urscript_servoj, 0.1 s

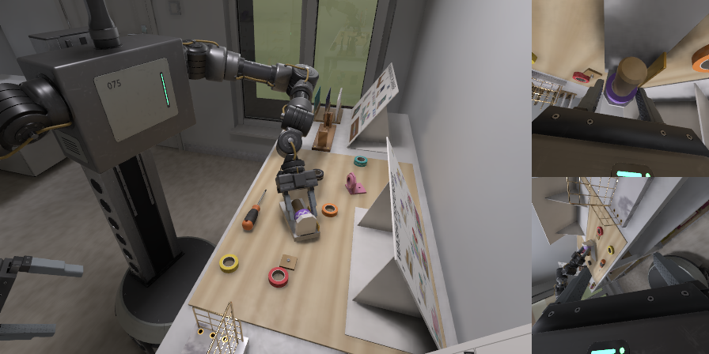R joints -33 70 48 126 -66 21 142, 378 -409 193, 42 65 -63, -17 -63 -76, 110. L joints 73 40 -93 111 -35 -31 97, 573 115 72, 51 -48 -71, 68 73 0, 57. Torso joints 679. Base. Camera 825 -439 641, -46 67 -59, 84 55 -2
servoj([-0.5791, 1.2216, 0.8418, 2.1996, -1.1583, 0.3706, 2.4704]) # right
rq_move(0) # right
servoj([1.2766, 0.7058, -1.6228, 1.9443, -0.6074, -0.5396, 1.6956]) # left
rq_move(122) # left
set_torso([0.679])
set_base([0.000, 0.000, 0.0000])

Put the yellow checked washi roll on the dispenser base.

servoj([-0.5796, 1.2209, 0.8398, 2.1985, -1.1570, 0.3696, 2.4678]) # right
servoj([1.3700, 0.7199, -1.6336, 2.0238, -0.6907, -0.5331, 1.6878]) # left
set_base([0.000, 0.000, 0.0005])
